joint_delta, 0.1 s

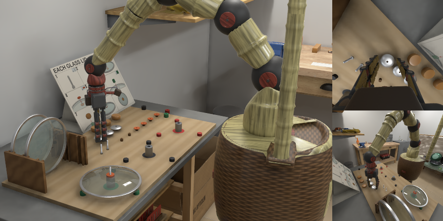R joints 5 38 21 81 0 40 -40, 680 -52 44, -1 0 -100, 57 -82 -1, 58. Torso joints 253. Base. Camera -52 1391 772, 28 -89 -37, -95 -30 1

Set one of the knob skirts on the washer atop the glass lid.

R500502502500500495500500 B500500500
